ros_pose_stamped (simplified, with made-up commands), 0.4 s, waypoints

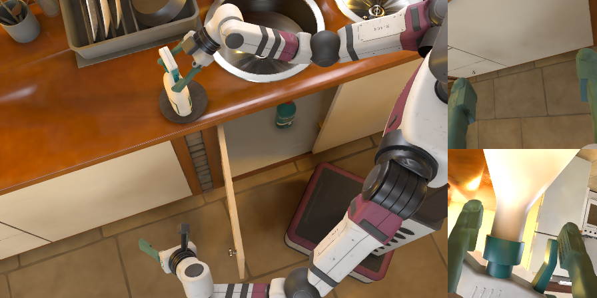R 662 89 1112, 50 66 -56, -79 61 0, 75. L 505 463 969, 70 -29 -66, -60 -73 -32, 100. Camera 235 545 2185, 18 -29 -94, -90 -44 -4
right_pose: {position: {x: 0.6617, y: 0.0888, z: 1.1115}, orientation: {x: -0.391, y: 0.792, z: 0.207, w: 0.421}}
right_gripper: {position: 0.0755}
left_pose: {position: {x: 0.5050, y: 0.4633, z: 0.9685}, orientation: {x: -0.834, y: 0.366, z: -0.413, w: 0.008}}
left_gripper: {position: 0.1000}

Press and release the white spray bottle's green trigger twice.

right_pose: {position: {x: 0.6622, y: 0.0882, z: 1.1114}, orientation: {x: -0.391, y: 0.791, z: 0.207, w: 0.421}}
right_gripper: {position: 0.0625}
left_pose: {position: {x: 0.5047, y: 0.4638, z: 0.9685}, orientation: {x: -0.834, y: 0.366, z: -0.414, w: 0.008}}
